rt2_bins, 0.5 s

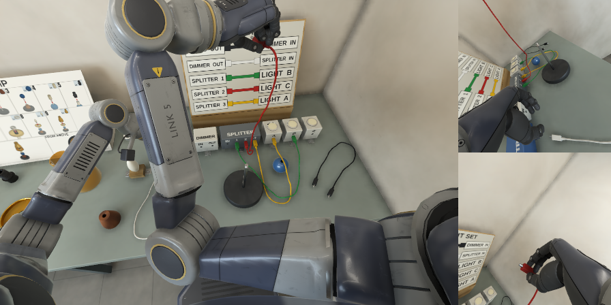R 481 -127 480, 29 -56 -77, 35 -69 63, 6, tips 15 34 125, 25 56 126, 6 53 125, -10 43 56, -22 42 51. L 478 109 127, 0 0 -100, -12 99 0, 28, tips 15 -25 125, 24 -68 126, 6 -69 125, -10 -40 66, -21 -39 60. Base. Camera 103 -7 688, 54 -8 -84, -14 -99 0

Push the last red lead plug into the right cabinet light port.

0 134 38 97 150 140 105 255 128 130 127 128 128 128 128 128 128 128 128 128 128 128 128 128 128 128 128 128 128 179 128 128 128 128 128 128 128 128 128 128 128 128 128 128 128 128 128 128
